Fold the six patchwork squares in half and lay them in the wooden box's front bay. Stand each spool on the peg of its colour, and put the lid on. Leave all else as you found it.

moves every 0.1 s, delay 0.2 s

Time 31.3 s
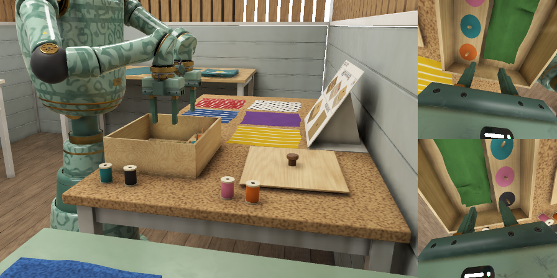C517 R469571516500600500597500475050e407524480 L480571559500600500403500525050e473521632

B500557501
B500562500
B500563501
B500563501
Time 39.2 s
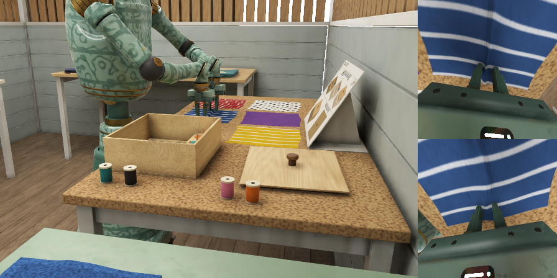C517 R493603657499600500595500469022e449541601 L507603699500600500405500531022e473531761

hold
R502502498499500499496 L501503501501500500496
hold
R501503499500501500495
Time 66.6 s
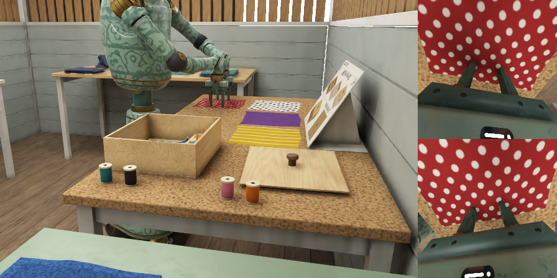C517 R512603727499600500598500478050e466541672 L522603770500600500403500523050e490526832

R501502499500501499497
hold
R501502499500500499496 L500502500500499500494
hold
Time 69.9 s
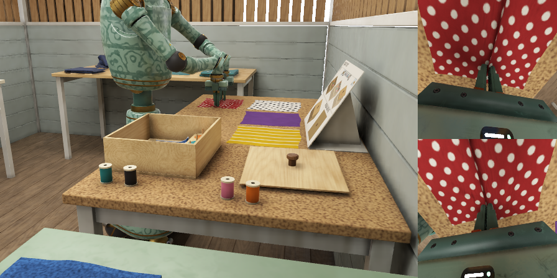C517 R512603727500600500598500478002e466541672 L521603770500600500403500522006e490526832

hold
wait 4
R500502498
L501503500
hold
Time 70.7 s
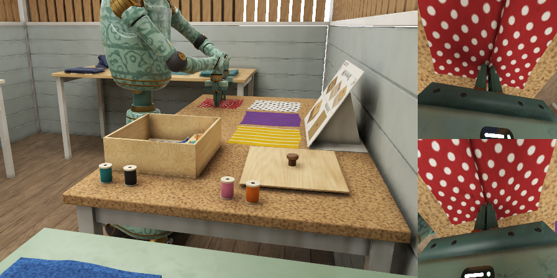C517 R512603727500600500598500478002e466541673 L521603770500600500403500522006e490526832

R501503499 L501502501
hold
hold
hold
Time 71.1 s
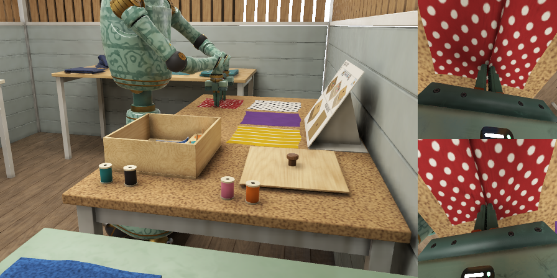C517 R512603727500600500598500478002e466541672 L521603770500600500403500522006e490526832

hold
hold
hold
L501503500
hold
L501502500
hold
hold
R500502499
hold
hold
R501503499
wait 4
L501503500
hold
R500502499 L501502500
hold
R501503499
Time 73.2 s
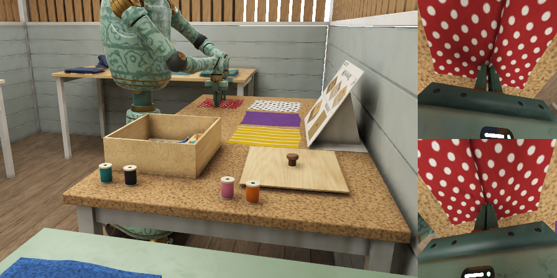C517 R512603727500600500598500478002e466541673 L521603770500600500403500522006e490526832

hold
hold
hold
hold
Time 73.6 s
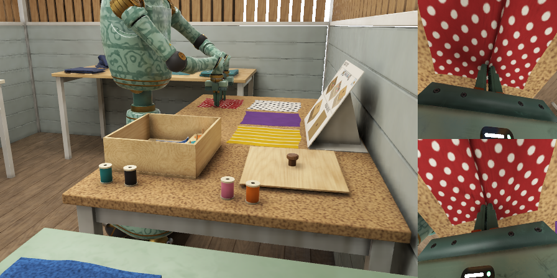C517 R512603727500600500598500478002e466541673 L521603770500600500403500522006e490526832

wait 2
R500497498 L501498501
R500491498 L501492501
R501482499 L501482500500500499495
R500476500 L500475499
R499473500500501500500 L500473500
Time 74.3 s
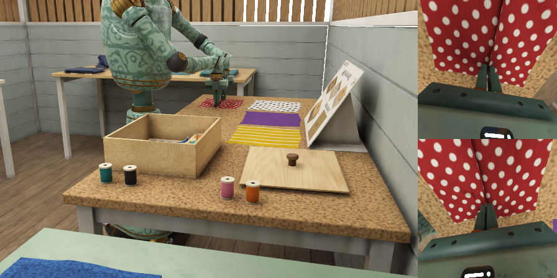C517 R512601727500600500597500478002e466541672 L522601770500600500403500522003e490526832

R499474499 L500474500
R500473499 L500474500
R500473499500500501500 L500473500
R500473500 L500473500
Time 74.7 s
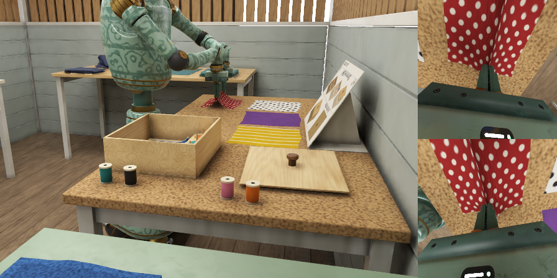C517 R512590727501600500597499477002e468539670 L522590770501600500403501522002e492521835

R500473500 L500474500
R499473500 L500474500
R499473499 L500473500500501501500
R499474499500501500500 L500473500
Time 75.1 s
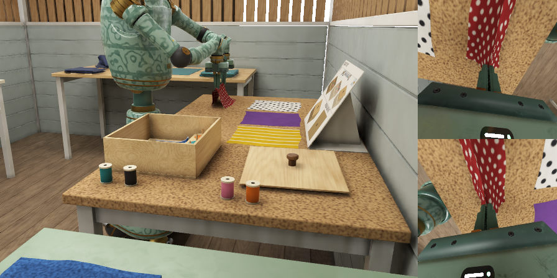C517 R512578727500600500597500477002e471536668 L522579770501600500403501522002e494516837

R499474500 L500473499500501500500
R499473500 L500473499
R499473500 L500473500
R499473499500501501500 L500473500
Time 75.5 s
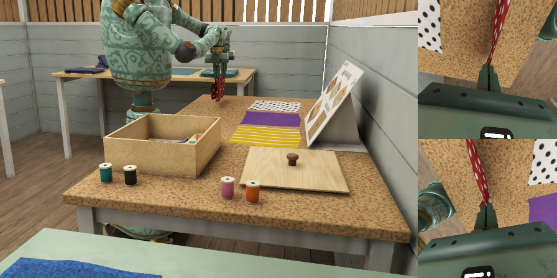C517 R512567726500600500597500476002e476530666 L522567770500600500403501524002e496511838

R500473499e512480497 L500473499500501500500
R499473500 L501473499
R499474500500501500500 L500474500
R499476500e514472493 L500476500
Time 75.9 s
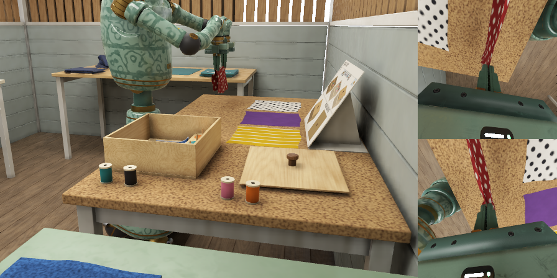C517 R512556726500600501597500475002e481522664 L523556770501600500403501524002e498505839

R499480500e511474494 L500480500500501501500
R500485500e507483497 L500485500
R500490500 L500490500
hold
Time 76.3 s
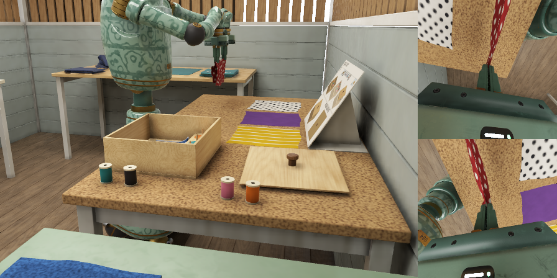C517 R512547726500600500597500474002e486511662 L523547770500600500403500525002e500499839

hold
hold
R499499500
hold
